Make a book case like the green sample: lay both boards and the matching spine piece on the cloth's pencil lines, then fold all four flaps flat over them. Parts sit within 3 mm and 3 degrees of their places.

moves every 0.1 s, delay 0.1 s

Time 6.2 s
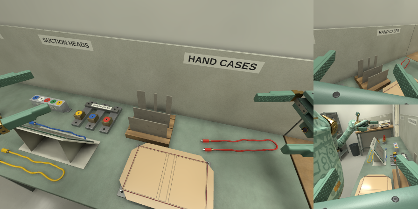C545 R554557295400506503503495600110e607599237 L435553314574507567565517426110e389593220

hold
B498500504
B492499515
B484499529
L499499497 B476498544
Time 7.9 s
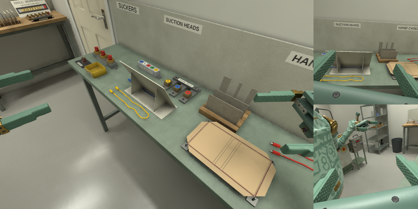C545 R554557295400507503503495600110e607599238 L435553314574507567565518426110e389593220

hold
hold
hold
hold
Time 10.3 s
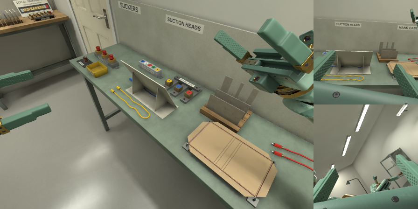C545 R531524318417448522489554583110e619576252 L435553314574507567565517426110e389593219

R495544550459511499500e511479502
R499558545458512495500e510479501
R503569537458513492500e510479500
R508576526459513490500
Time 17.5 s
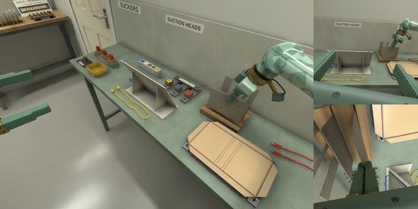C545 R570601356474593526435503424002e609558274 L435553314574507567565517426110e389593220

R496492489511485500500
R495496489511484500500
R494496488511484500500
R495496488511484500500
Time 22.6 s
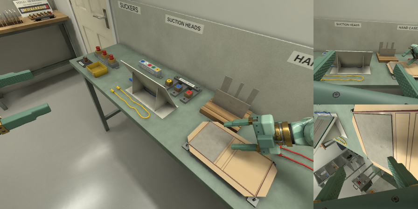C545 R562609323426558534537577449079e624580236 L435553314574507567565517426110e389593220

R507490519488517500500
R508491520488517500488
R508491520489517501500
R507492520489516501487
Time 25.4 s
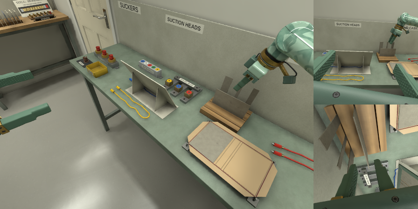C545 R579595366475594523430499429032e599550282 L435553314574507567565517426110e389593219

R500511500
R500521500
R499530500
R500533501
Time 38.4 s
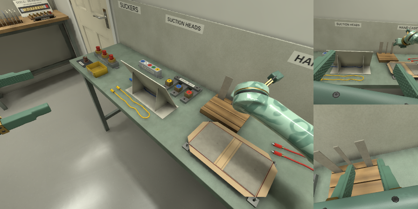C545 R590599356557555561572502431043e604579267 L435553314574507567565517426110e389593219

R501500504501502496500
R500500501
hold
hold
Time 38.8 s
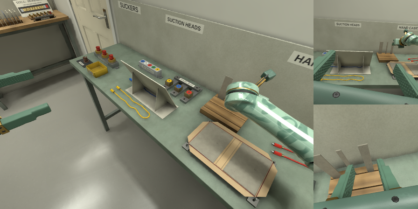C545 R590599357560553560571500430043e602579268 L435553314574507567565517426110e389593220

R505504504
R511508509
R516512514
R517514516500500499500
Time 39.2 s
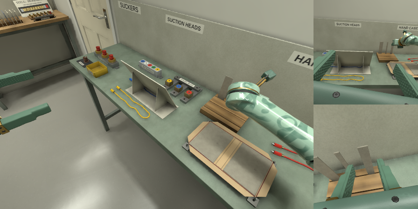C545 R594602361560553560571500429043e603577269 L435553314574507567565517426110e389593220

R514512514
R510508510
R506505505
R503502502
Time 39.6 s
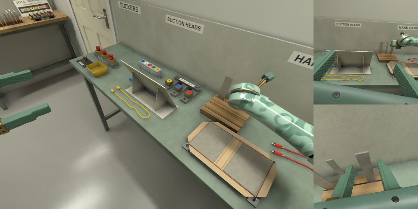C545 R598606365561552560571499429043e602576270 L435553314574507567565517426110e389593219

R501501501
hold
hold
R500499499500500500460
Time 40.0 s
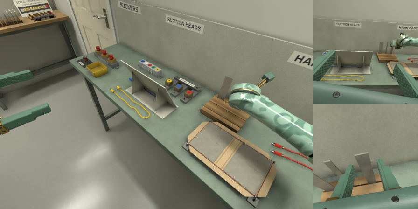C545 R599606366560552560571499429043e602576270 L435553314574507567565517426110e389593220

R500499499500500500460
R500500500500500500461
R500500500
hold
hold
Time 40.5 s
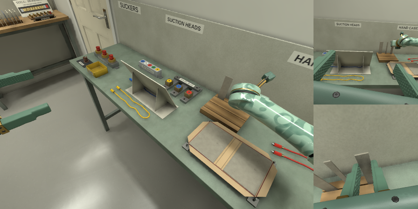C545 R599606365561552560571499429021e602576270 L435553314574507567565517426110e389593220

R500495500 L508509505499502498500
R500490500 L518518511498505496495
R500481500 L530524517497508495500
R500476499499501501500 L539525520496510496500
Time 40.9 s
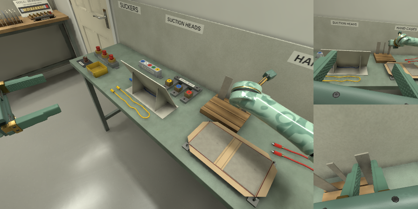C545 R598602365560552560571499430021e603575271 L442559319579505562561513421105e389595223

R497476493495501505500 L545524519496512498500
R493482487491500510500 L546520515497512499500
R490489483488500513500 L530512508499508500500
R489495481487500513500e500495502 L512504502499503500497
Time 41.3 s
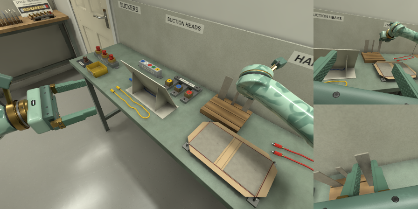C545 R596594361554565554571500429021e604573271 L458568325587505549548508413105e388596237

R488498480487500514500 L501500499500500500497
R488499480487501514500
R489500481486501514500 L500500500
R488499481486500514500
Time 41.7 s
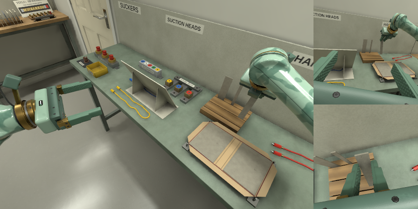C545 R591594353540583540571500429021e603572272 L459568326587505549548508413102e388596237

R488500481486500514500
R488503480486500514500
R488510480486500514500
R488516480486500514500
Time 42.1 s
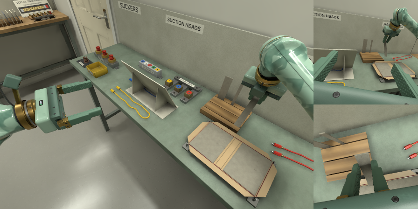C545 R587595345522595522571500430021e604570273 L459568326587505549548508413102e388596237

R488520480486500514500
R488522480486500514500
R488523480486500514500
R488523480486500514500
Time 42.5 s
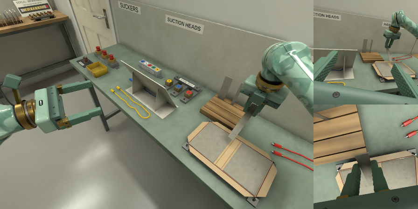C545 R582604337503600502571500430021e605571272 L459568326587505549548508413102e388596237

R488522480487500514500
R488521480487501514500
R488521480487501514500
R488521481487500513500
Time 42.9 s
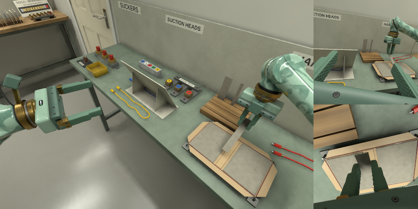C545 R577613329483597483571500429021e605573270 L459568326587505549548508413102e388596237

R490521483488499512500
R491521484490500510500
R493517488493500507500
R496511493496500505500
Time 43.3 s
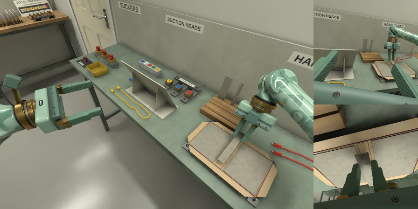C545 R573622322470590469571500429021e604577269 L459568326587505549548508413102e388596237

R498506497
R499502499499500501500
hold
hold
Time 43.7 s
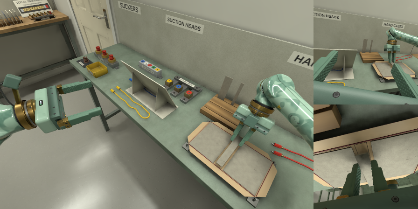C545 R572623322467589467571500430021e603578269 L459568326587505549548508413102e388596237

R501505500
R501510500
R501510500
R501506500
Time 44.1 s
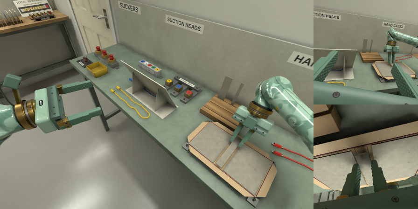C545 R573626322467589467571500430021e602579269 L459568326587505549548508413102e388596237

hold
R500500500500499499510
R500499500500499499508
R500499500500500500500
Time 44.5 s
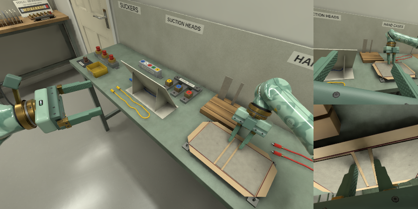C545 R573627322468589467571500430029e601579269 L459568326587505549548508413102e388596237

hold
hold
hold
hold
R500494499 L507504497501501502497
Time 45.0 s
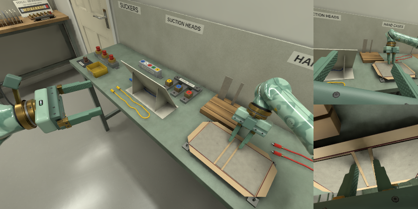C545 R573627322468589467571500430029e601579269 L459568326587505549548508413102e388596237

R500486499500501500504 L515509494503503503500
R504478499499506499500 L526513491507506506487
R507474498497512499510 L535516489510509509473
R507481498495516499500 L542518488511511511500
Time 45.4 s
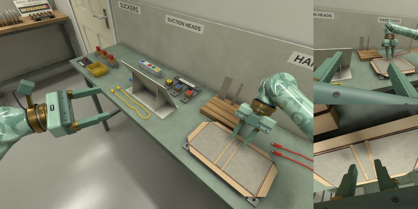C545 R574619322466589468565498424043e606575268 L469573323590508542540519411072e388597240

R505491498494518499511e508496496 L544519488511512511486
R504497499494518499500 L544520488511512511500
R504498499494518499512 L544521488512512511490e509505531
R504498499494519499500 L545521487512512511500e514507532
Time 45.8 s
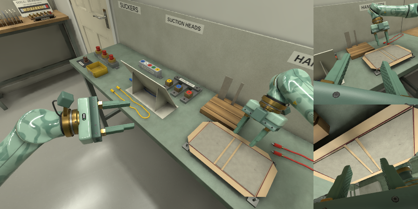C545 R576616321460587470543490411066e609573266 L487582318594517529521539410048e390597252

R504498499494519499511 L545522487512512512500e518507533
R504498499494518498500 L544524488512512512500
R504498499494518498504 L544526488512512512500
R504498499494519499500 L544527488512512512500
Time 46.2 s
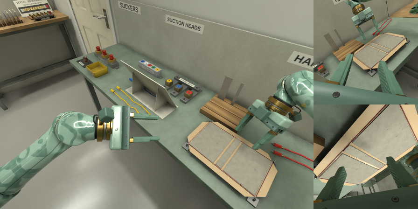C545 R578616321455585474518480404081e612572264 L506592314594529517498555417048e399601265

R505498499495519499500 L544527488512511511500
R504499499495519499500 L544528488512512511500
R504499499494518498500 L543528488512512512500
R504499499494518498500 L542528489512512512500
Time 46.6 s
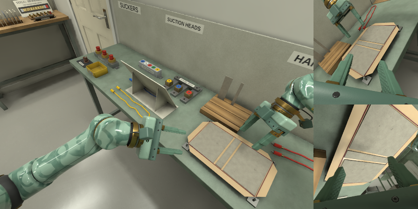C545 R579615321451585480491472404081e616572260 L524603310590542508475566429048e412603276

R505498500494519499500 L541528490512511512500e540503522
R505499499495519499500 L537528491511510511500
R505499499495519499500 L530526492509509509500
R504499499494518499500 L518521495507507507500
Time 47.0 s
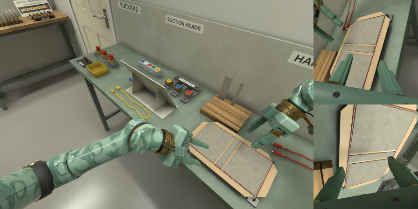C545 R581615320448584487465465413081e619571256 L539615306584554502455571445048e426604284

R504499500494518499500 L509515497504504504500
R504500500494518498500 L503507499502502502500
R505502499495518498500
R506507498496515499500
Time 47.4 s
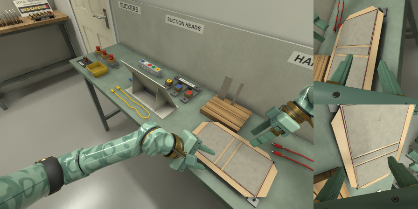C545 R583615320448585493443459429081e622570252 L542619306582558501450571450048e429603285

R507510498497510500500
R504508499498505500500
R502503500
hold
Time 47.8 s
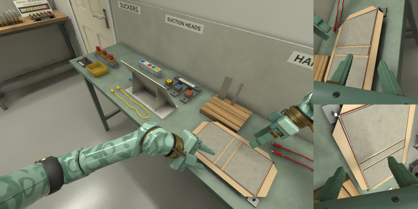C545 R585618320447585496436457436081e622571251 L542619306581558501450571450048e429603285

hold
R498500499 L500497505
R497501499 L501496509
R498507499 L500503508
R500514500 L499513502
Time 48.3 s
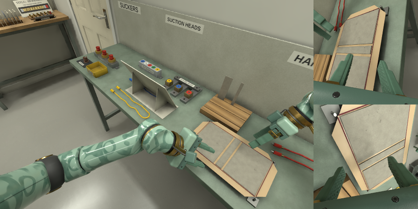C545 R585619320447585496436458436081e622572250 L542618308582558501450571450048e430603287

R500519499 L499518499
R498519498 L501517501
R496514496 L505511505
R494507494 L508506508
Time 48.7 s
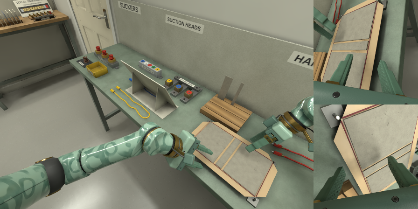C545 R584627319447585496436457436081e621575250 L542625309581558501450571450048e430604285

R495501494 L508501507501500500500
R496499495 L505498505
R498495497 L502495502
R498491499 L501492501
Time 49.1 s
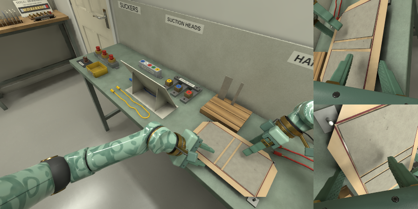C545 R582627317447585496436458436081e621575248 L545625311581558501450571450048e433603286

R498488499 L501489500
R497487497 L501488501
R496488495 L502490502
R494490494 L504492504
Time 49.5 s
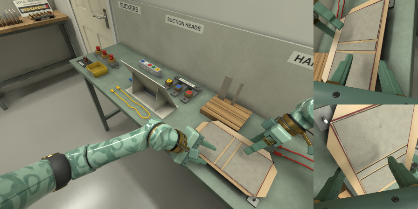C545 R581623317448585496436458436081e623573248 L545621312581558501450571450048e433602288

R493494493 L506494505
R492497492 L507494507e510498503
R492500492 L507497507
R492501492 L506501506
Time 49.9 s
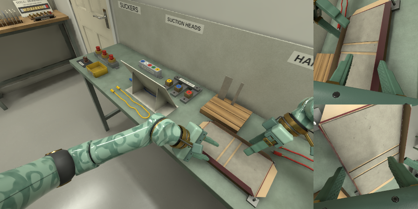C545 R579621314448585496436458436081e624573245 L548619314581558501450571450048e437601290

R493503493 L505504505
R494503495 L505504504
R497504496 L503504502
R499504498 L501504501
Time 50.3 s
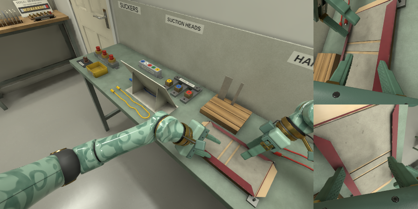C545 R576622311447585496436458436081e624574244 L550620317581558501450571450048e439601290

R500503499
hold
hold
hold
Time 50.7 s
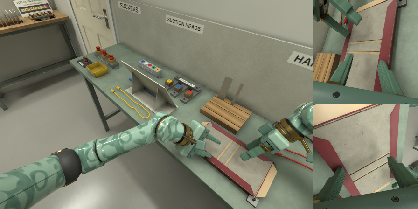C545 R576623311448585496436458435081e625574244 L550621317582558501450571450047e439601290

R500496498499502501500 L500496502502501501500
R501491496499504501497 L499491504504503501503
R503486495499509501500 L498486508508505502500
R503484494500513501500 L497485510511508502506
R504488493500516502500 L496488513514510503500
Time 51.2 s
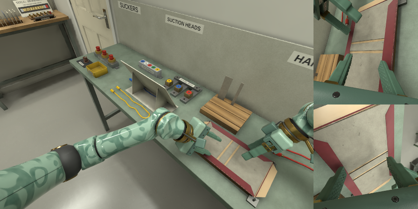C545 R577619310447585500431457442078e628571239 L550617319580559501446573458056e438597295

R504493493500518502494 L496494514515511503505
R505497493500520502500 L497497514516512503500
R504498493500520502496e508496475 L497498514516512503503
R505498493500519502500 L496498514516512503500
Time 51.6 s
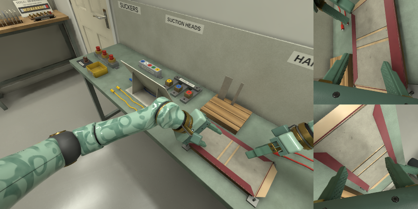C545 R579616307447583515419455462067e632569229 L549614325578563501438577485064e438590301

R505498493500519502497 L496499513516511503500
R505498494501520502500 L496499514516511503500
R505498493501520502500 L496500513516512503500
R505498493500519502500 L496499514517512503500
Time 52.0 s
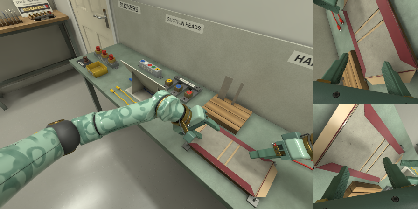C545 R580615304451582529413453486065e634564220 L547614330575566504434574513064e437585305

R506499493500519502500 L496500515517512503500e501490506
R506500493501519502500 L496500515516511503500
R506499492501519502500 L497500514515511503500
R506499492500520502500 L497503513515511503500
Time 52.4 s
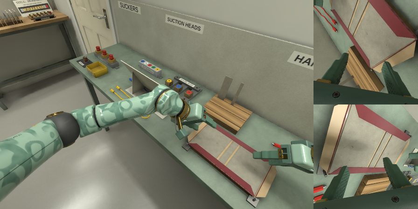C545 R583615301459581542414451510065e636558213 L545614336573568507436565541064e438581308

R506499493500520502500 L497506513514509503500
R506500493500519502500 L497509509510506502500
R506500492500519502500 L498508506506504501500
R506499492500520501500 L499505502
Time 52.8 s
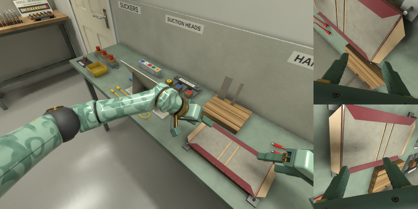C545 R586615299470580552421449534065e637553209 L544617341571569510439554558064e438579309

R507500492500520501500
R507503492500518502500 L500500500500500500500
R506507492500516502500
R504509493500512501500
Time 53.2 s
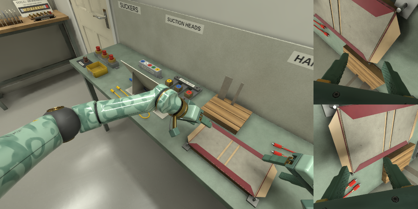C545 R588616295483580558434447553065e637551207 L544618342571569510440553560064e438579309

R503508495500507500500
R501505497500503500500
hold
R500500499
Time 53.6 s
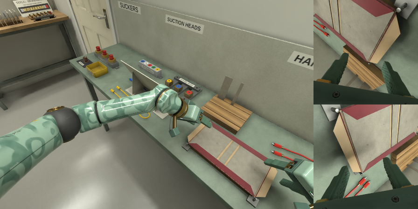C545 R589619294488580559439447559065e637552206 L544618342571569510440553560064e438579309

hold
R500501499
R499506498500501500500 L499505501501501500500
R498513497499502501500 L499510501502502501500
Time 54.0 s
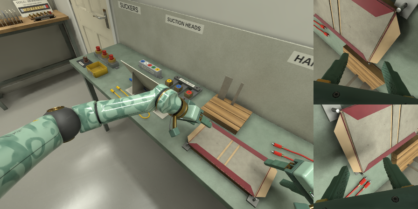C545 R589619293488580559439447559065e637552206 L544618342571569510440553560064e438580309

R498517498 L500515500
R498518500 L502517499
R495513503 L504513495
R492507506 L506507492
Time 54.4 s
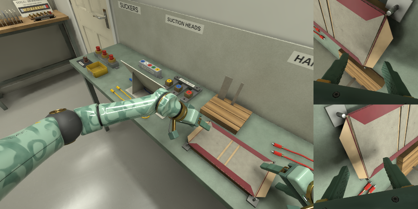C545 R588626293489580559441447561065e636558207 L545624342571570510440552562064e440582307

R494501506 L506502493
R496499504 L504499495
R498495502 L502495497
R498491501 L501491499
